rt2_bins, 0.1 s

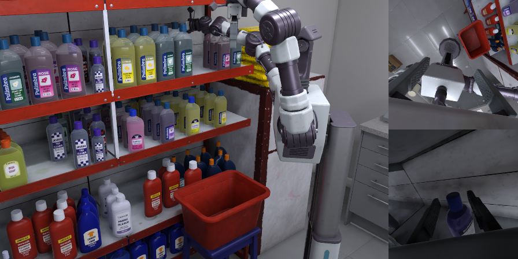R 697 -683 1667, 95 -30 -6, -30 -95 0, 60. L 311 -9 1690, 0 0 -100, 0 -100 0, 104. Camera 255 1395 1915, 13 -92 -38, -99 -14 0

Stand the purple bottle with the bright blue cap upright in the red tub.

0 135 126 125 127 128 131 107 128 128 128 128 128 128 0
